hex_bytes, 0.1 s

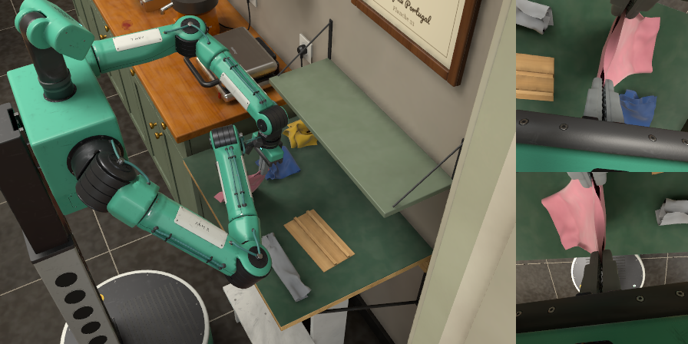R -135 1318 1222, 7 99 15, 51 10 -86, 3. L -51 1319 1264, -17 99 0, -51 -9 86, 2. Base. Camera 1504, -4 72 69, 100 5 0

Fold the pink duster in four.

8337D571B7FC81175BFFF80E8707208357EC763FFF800800800
